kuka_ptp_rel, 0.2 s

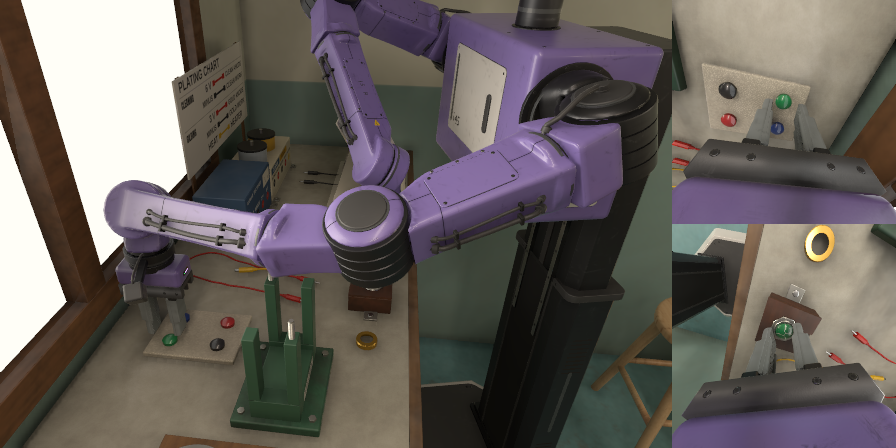R joints 115 -5 55 116 86 55 -15, 285 47 863, 0 0 -100, 95 33 0, 26. L joints 69 14 106 49 35 103 80, 635 125 846, 0 0 -100, 98 -20 0, 32. Torso joints 774. Base. Camera 431 726 1377, -10 -85 -51, -99 11 1

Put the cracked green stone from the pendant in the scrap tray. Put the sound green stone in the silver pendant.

R: PTP_REL {A1 -0.58, A2 -0.29, A3 -0.54, A4 -0.23, A5 -0.63, A6 -0.45, A7 0.54}
L: PTP_REL {A1 -0.70, A2 -0.76, A3 0.06, A4 -1.66, A5 0.13, A6 -1.41, A7 -0.15}
